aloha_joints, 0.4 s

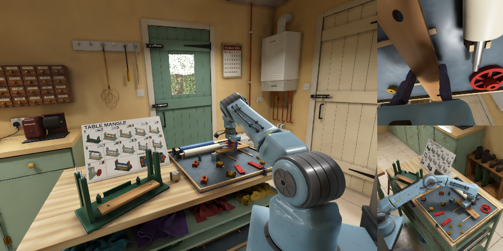R joints 51 66 -33 55 10 79 31, 360 -613 904, 0 0 -100, 74 -68 0, 47. Torso joints 551. Base. Camera 144 460 1291, 41 -89 -21, -91 -41 -6
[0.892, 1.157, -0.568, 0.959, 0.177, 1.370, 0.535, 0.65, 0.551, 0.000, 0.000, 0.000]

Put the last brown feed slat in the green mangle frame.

[0.852, 1.059, -0.589, 0.988, 0.117, 1.458, 0.528, 0.52, 0.551, 0.000, 0.000, 0.000]
